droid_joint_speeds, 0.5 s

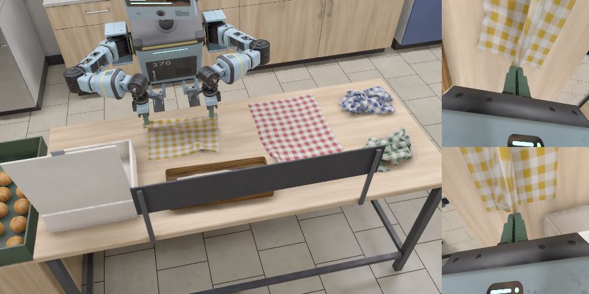R joints 124 38 -85 104 94 -95 -21, 504 -163 126, 2 2 -100, 100 -4 2, 2. L joints 128 31 -90 95 97 -93 -28, 530 133 134, 1 0 -100, -100 4 -1, 2. Torso joints 366. Base. Camera 1962 -65 1386, -69 11 -71, 19 98 -3

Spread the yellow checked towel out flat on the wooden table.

[-0.08, -0.07, -0.10, -0.22, -0.08, 0.10, -0.11, 1.00, -0.13, -0.09, -0.05, -0.25, -0.10, 0.10, -0.21, 1.00, -0.001, 0.000, 0.000, 0.000]
